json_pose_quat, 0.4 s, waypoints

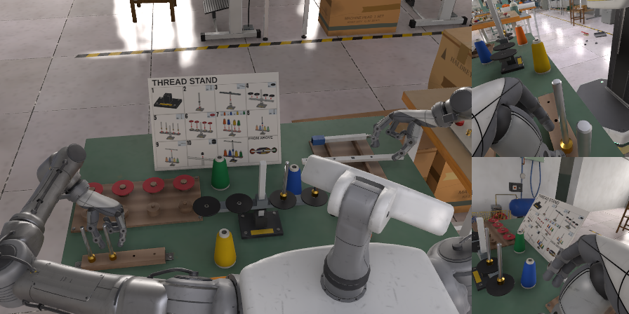R 562 -293 243, -17 45 -88, 82 56 14, 44, tips 14 21 134, 26 81 135, 7 81 136, -11 43 71. L 495 445 59, -42 -2 -91, 0 100 -3, 16, tips 15 -28 134, 16 -74 136, 7 -47 80, -11 -43 71. Base. Camera -358 210 1028, 76 -9 -64, -12 -99 -1
{"right": {"position": [0.562, -0.293, 0.243], "rotation": [0.181, -0.435, -0.865, -0.171], "gripper": 0.044, "thumb": [0.014, 0.021, 0.134], "index": [0.026, 0.081, 0.135], "middle": [0.007, 0.081, 0.136], "ring": [-0.011, 0.043, 0.071]}, "left": {"position": [0.495, 0.445, 0.059], "rotation": [0.216, -0.004, -0.976, 0.013], "gripper": 0.016, "thumb": [0.015, -0.028, 0.134], "index": [0.016, -0.074, 0.136], "middle": [0.007, -0.047, 0.080], "ring": [-0.011, -0.043, 0.071]}, "base": [0.000, 0.000, 0.000]}

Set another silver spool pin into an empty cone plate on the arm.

{"right": {"position": [0.562, -0.294, 0.243], "gripper": 0.045, "ring": [-0.011, 0.044, 0.071]}, "left": {"position": [0.491, 0.443, 0.054], "rotation": [0.216, -0.004, -0.976, 0.012], "index": [0.016, -0.073, 0.135], "middle": [0.007, -0.047, 0.079]}}
